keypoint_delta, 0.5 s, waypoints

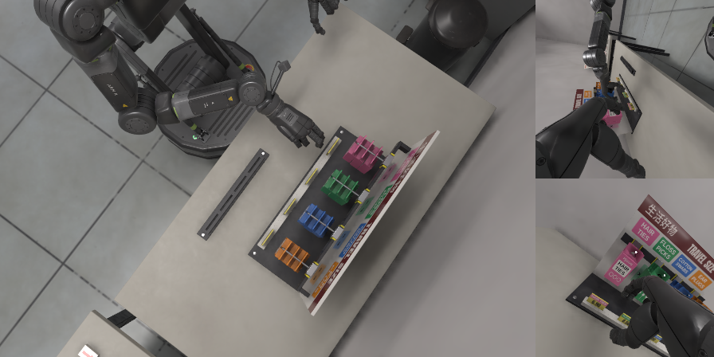R 118 1187 278, 35 91 -24, 73 -42 -54, 60, tips 15 9 124, 23 84 126, 7 84 125, -10 40 66, -21 39 59. L 179 1100 595, 53 75 -40, 60 0 80, 96, tips 15 12 123, 24 -106 124, 7 -107 125, -10 -40 65, -21 -39 59. Base. Camera 1302, 0 99 13, 100 0 0

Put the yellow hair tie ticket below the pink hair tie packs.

R493496501495503504502500499t500500500i500500500m500500500l500500500 L501500500499501501500501501t500499500i500500500m500500499r500500500l500500500 B500500500
